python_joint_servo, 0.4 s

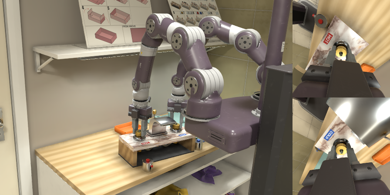R joints -27 43 19 99 0 19 -112, 408 -14 127, 0 0 -100, 66 76 0, 34. L joints 0 35 30 99 1 17 111, 422 189 127, 0 -1 -100, 93 37 0, 35. Torso joints 862. Base. Camera -652 937 686, 78 -56 -29, -58 -82 4
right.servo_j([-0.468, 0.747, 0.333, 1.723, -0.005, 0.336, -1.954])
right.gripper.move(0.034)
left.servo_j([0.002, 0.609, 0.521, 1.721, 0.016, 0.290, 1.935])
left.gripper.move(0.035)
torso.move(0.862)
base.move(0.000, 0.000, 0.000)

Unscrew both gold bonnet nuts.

right.servo_j([-0.469, 0.738, 0.345, 1.721, -0.006, 0.335, -2.758])
right.gripper.move(0.049)
left.servo_j([0.001, 0.614, 0.518, 1.714, 0.019, 0.306, 2.737])
left.gripper.move(0.045)
